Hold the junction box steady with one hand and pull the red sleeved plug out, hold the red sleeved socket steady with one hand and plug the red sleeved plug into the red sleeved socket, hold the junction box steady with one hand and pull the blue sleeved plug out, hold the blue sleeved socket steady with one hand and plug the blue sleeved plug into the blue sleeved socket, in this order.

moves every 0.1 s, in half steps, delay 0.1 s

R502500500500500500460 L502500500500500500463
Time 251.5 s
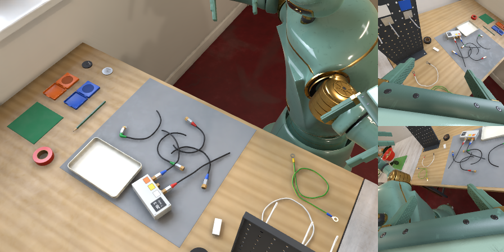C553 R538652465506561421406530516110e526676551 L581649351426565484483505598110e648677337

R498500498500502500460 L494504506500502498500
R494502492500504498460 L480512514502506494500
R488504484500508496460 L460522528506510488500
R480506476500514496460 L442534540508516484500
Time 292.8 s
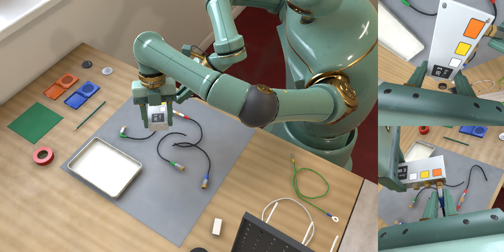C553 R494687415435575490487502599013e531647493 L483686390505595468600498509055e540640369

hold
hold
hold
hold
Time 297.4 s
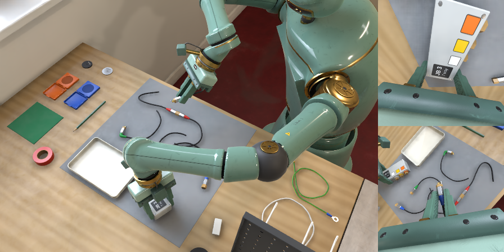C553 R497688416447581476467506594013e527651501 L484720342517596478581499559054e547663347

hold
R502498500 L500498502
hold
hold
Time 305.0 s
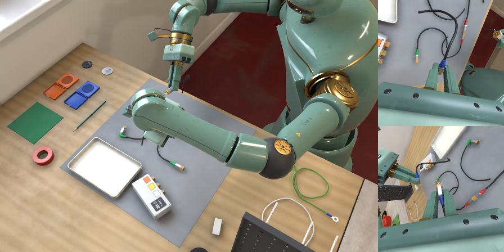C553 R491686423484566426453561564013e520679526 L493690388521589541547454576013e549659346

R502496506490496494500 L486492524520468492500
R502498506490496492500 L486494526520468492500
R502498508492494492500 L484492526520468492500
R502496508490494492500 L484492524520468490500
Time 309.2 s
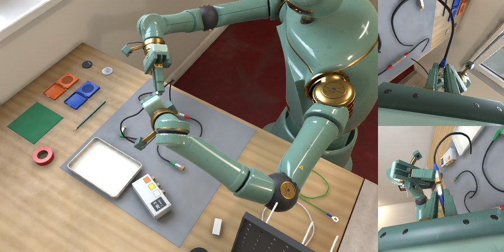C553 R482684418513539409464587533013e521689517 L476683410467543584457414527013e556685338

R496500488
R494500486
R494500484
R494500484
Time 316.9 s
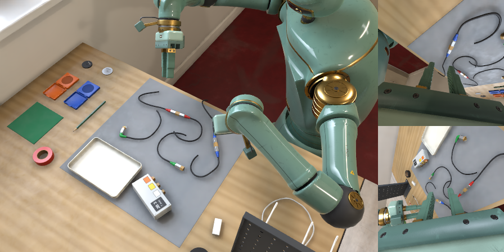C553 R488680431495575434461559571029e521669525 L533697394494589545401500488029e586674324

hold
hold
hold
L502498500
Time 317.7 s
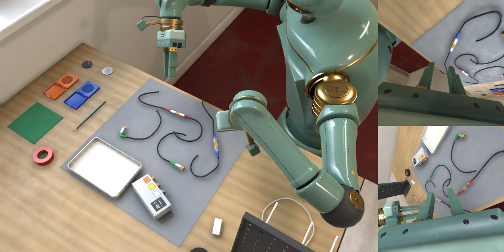C553 R489680432495575434461559571029e521669526 L534694394495589546401500488029e586674324

hold
hold
hold
hold
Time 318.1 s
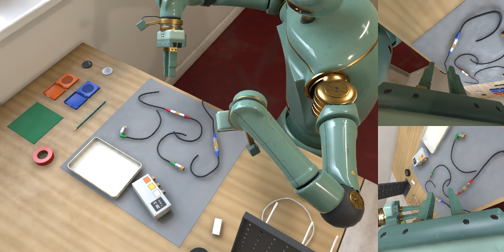C553 R489680432495575434461559571029e521669526 L534694394495589546401500488029e586674324

done
